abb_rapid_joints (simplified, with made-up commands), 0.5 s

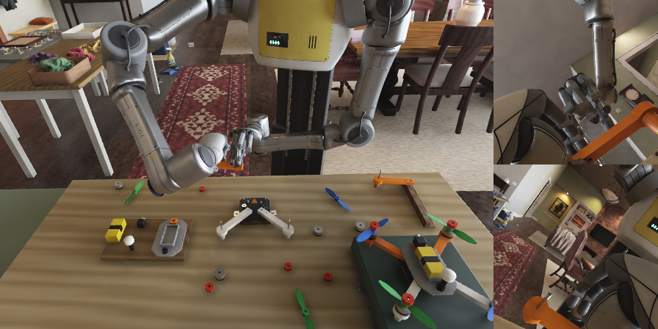R joints 75 31 -108 71 -46 104 34, 419 -133 1035, -47 -8 -88, -86 -17 48, 32, tips 15 26 134, 25 75 135, 6 74 135, -11 44 71. L joints -1 2 -74 85 -101 -84 95, 387 -83 1017, 88 15 -46, -46 -3 -89, 7, tips 16 -37 134, 25 -60 135, 7 -59 135, -11 -46 60. Torso joints 917. Base. Camera 1029 220 1532, -74 -31 -59, -37 93 -3
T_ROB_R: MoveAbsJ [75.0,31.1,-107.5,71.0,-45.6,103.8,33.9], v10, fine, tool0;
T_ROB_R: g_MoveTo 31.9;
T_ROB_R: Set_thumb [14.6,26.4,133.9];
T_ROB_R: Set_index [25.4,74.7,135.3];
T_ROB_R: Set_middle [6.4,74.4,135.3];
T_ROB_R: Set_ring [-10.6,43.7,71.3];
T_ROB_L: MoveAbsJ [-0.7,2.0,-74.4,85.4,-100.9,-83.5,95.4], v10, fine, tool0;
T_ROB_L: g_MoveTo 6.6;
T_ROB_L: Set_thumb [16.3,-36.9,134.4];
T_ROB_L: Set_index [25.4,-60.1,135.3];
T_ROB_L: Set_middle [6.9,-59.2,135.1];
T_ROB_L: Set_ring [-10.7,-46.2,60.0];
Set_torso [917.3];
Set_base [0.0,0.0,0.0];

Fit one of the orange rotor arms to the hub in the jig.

T_ROB_R: MoveAbsJ [73.2,31.3,-107.8,71.8,-47.2,101.4,33.2], v50, fine, tool0;
T_ROB_R: g_MoveTo 31.7;
T_ROB_R: Set_thumb [14.4,26.6,134.7];
T_ROB_R: Set_index [25.1,74.5,135.6];
T_ROB_R: Set_middle [6.4,73.4,135.3];
T_ROB_R: Set_ring [-10.6,43.7,70.7];
T_ROB_L: g_MoveTo 0.0;
T_ROB_L: Set_thumb [13.3,-58.0,126.2];
T_ROB_L: Set_index [23.5,-51.7,131.3];
T_ROB_L: Set_middle [5.6,-48.2,129.3];
T_ROB_L: Set_ring [-10.6,-45.3,60.6];
